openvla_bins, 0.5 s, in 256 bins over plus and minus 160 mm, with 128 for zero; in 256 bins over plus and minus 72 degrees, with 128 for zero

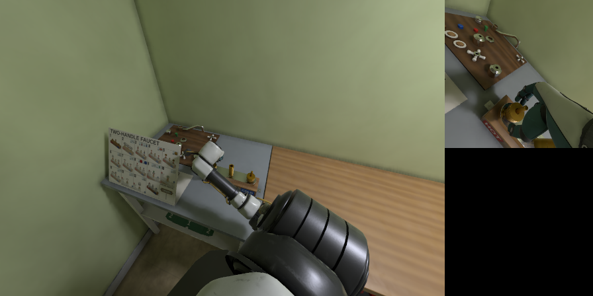R -50 90 774, 0 74 67, 8 -67 74, 48, tips 15 15 124, 24 78 125, 6 78 125, -9 40 60, -22 40 55. Base. Head -48 42. Camera 689, 0 -74 -67

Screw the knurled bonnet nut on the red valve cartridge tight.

128 128 129 129 98 101 127 128 128 128 128 128 128 128 128 128 127 128 129 128 128 131 128 128 128 128 128
